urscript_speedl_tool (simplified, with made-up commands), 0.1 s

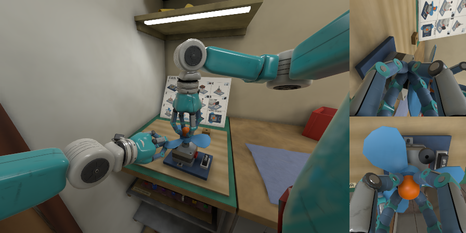R 36 196 327, 1 100 1, 32 1 -95, 23, tips 0 -17 123, 19 0 123, 0 20 122, -18 0 123. L -38 239 319, 56 36 74, -41 -65 63, 3, tips 0 8 122, 7 0 122, 0 -8 123, -7 0 122. Base. Head -44 24. Camera 1232, 0 41 91, 100 0 0

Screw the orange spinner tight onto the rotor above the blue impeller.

right: speedl(in_tool([0.005, -0.001, 0.000, -0.01, 0.05, 2.12]), a=5)
right: rq_move(237)
right: set_thumb([0.000, 0.000, 0.000])
right: set_index([0.000, 0.000, 0.000])
right: set_middle([0.000, 0.000, 0.000])
right: set_ring([0.000, 0.000, 0.000])
left: speedl(in_tool([0.000, 0.000, 0.000, 0.00, 0.00, 0.00]), a=5)
left: rq_move(255)
left: set_thumb([0.000, 0.000, 0.000])
left: set_index([0.000, 0.000, 0.000])
left: set_middle([0.000, 0.000, 0.000])
left: set_ring([0.000, 0.000, 0.000])
set_base([0.000, 0.000, 0.00])
set_head([0.00, 0.00])
